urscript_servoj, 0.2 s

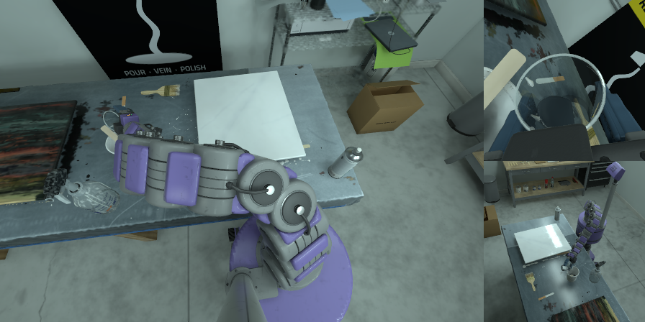R joints -26 16 -27 24 28 -13 -39, 578 530 190, 74 60 -29, 51 -23 83, 70. Torso joints 176. Base. Camera 35 137 803, 44 -6 -90, -14 -99 0
servoj([-0.4487, 0.2866, -0.4785, 0.4196, 0.4842, -0.2295, -0.6851])
rq_move(64)
set_torso([0.176])
set_base([0.000, 0.000, 0.0000])

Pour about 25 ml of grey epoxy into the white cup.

servoj([-0.4488, 0.2864, -0.4787, 0.4198, 0.4838, -0.2294, -0.6840])
rq_move(69)
